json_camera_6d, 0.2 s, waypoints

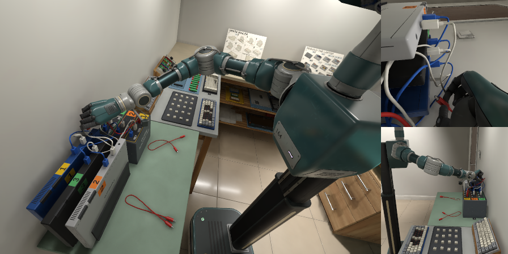R -376 -4 622, -91 36 23, -11 31 -94, 2, tips 17 34 106, 19 56 108, 7 45 65, -10 42 58, -22 41 52. Base. Camera 716, 16 -72 -68
{"arm": {"position": [-0.376, -0.004, 0.622], "rotation": [0.410, 0.879, 0.242, -0.113, 0.313, -0.943], "gripper": 0.002, "thumb": [0.017, 0.034, 0.106], "index": [0.019, 0.056, 0.108], "middle": [0.007, 0.045, 0.065], "ring": [-0.010, 0.042, 0.058], "little": [-0.022, 0.041, 0.052]}, "base": [0.000, 0.000, 0.000]}

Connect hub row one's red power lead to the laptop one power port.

{"arm": {"position": [-0.373, 0.000, 0.616], "rotation": [0.396, 0.839, 0.373, -0.030, 0.418, -0.908], "gripper": 0.000, "thumb": [0.018, 0.038, 0.104], "index": [0.020, 0.053, 0.106], "middle": [0.007, 0.044, 0.066], "ring": [-0.010, 0.042, 0.058], "little": [-0.021, 0.041, 0.052]}, "base": [0.000, 0.000, 0.000]}
